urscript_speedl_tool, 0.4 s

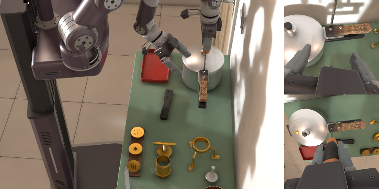R 214 1234 1298, 0 100 -1, -2 -1 -100, 30. L 132 1357 1321, 68 67 -29, -39 1 -92, 94. Base. Camera 1534, -2 76 65, 100 2 0

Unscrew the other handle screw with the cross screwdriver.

speedl(in_tool([0.005, -0.004, 0.000, 0.00, 0.00, 2.17]), a=5) # right
rq_move(199) # right
speedl(in_tool([0.000, 0.000, 0.000, 0.00, 0.00, 0.00]), a=5) # left
rq_move(0) # left
set_base([0.000, 0.000, 0.000])
